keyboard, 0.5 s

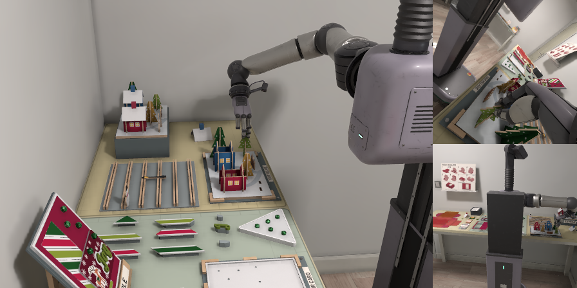R 96 529 1187, 4 100 -9, 2 -9 -100, 0, tips 12 32 105, 20 42 106, 5 44 105, -9 36 47. Base. Camera 614, 1 43 90, 100 -1 0

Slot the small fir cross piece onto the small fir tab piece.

> f7 s2 i2 e1
